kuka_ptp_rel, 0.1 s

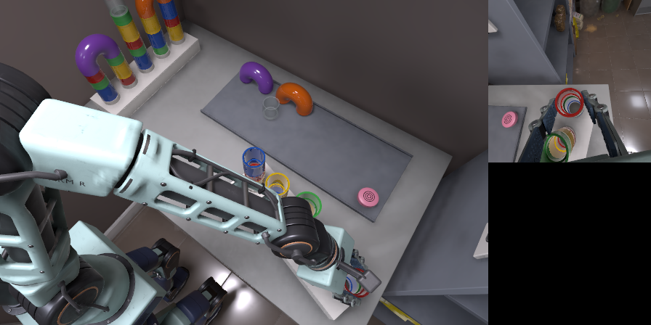R joints -1 22 -52 119 1 16 31, 363 -427 192, 14 -55 -82, -97 -26 0, 54. Torso joints 390. Base. Camera 223 -290 827, 32 29 -90, 60 -80 -5

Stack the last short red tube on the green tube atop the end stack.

PTP_REL {A1 0.10, A2 -0.02, A3 0.06, A4 -0.02, A5 0.02, A6 -0.04, A7 -0.04}
GRIP(70.0)
